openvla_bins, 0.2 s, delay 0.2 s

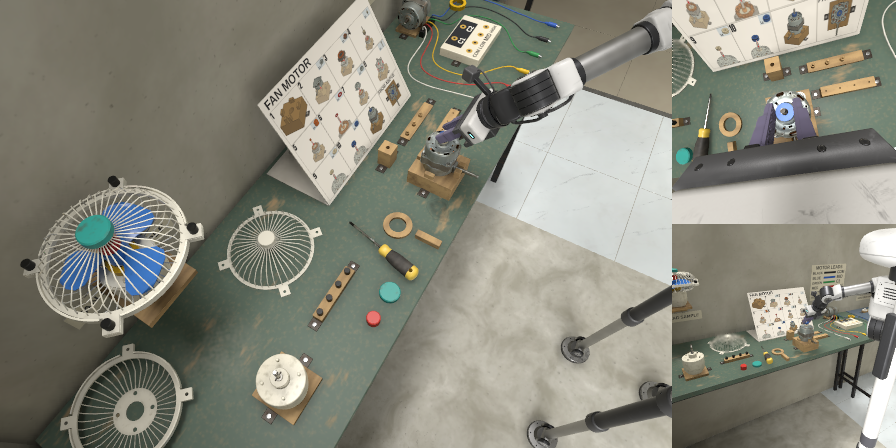R 239 -199 969, -47 12 87, 53 -75 39, 25. Base. Camera 913, -6 -50 -87

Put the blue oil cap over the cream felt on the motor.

128 128 128 128 128 128 0 128 128 128
